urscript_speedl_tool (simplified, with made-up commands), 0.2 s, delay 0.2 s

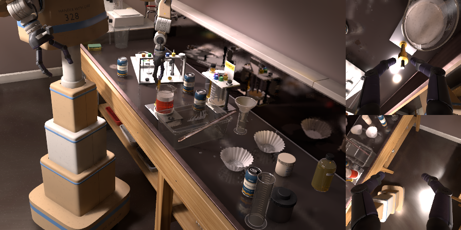R -376 573 1284, 54 82 -17, -53 18 -83, 84, tips 0 -51 146, 0 50 146. L -19 888 1905, 0 100 0, -41 0 -91, 31, tips 0 24 146, 0 -24 147. Base. Camera 1059, 3 50 86, 100 -7 0

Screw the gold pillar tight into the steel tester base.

right: speedl(in_tool([0.000, 0.000, 0.000, 0.00, 0.00, 0.00]), a=5)
right: rq_move(84)
right: set_thumb([0.000, 0.000, 0.000])
right: set_index([0.000, 0.000, 0.000])
left: speedl(in_tool([-0.001, 0.001, 0.001, 0.00, -0.01, -1.93]), a=5)
left: rq_move(191)
left: set_thumb([0.000, 0.000, 0.000])
left: set_index([0.000, 0.000, 0.000])
set_base([0.000, 0.000, 0.00])
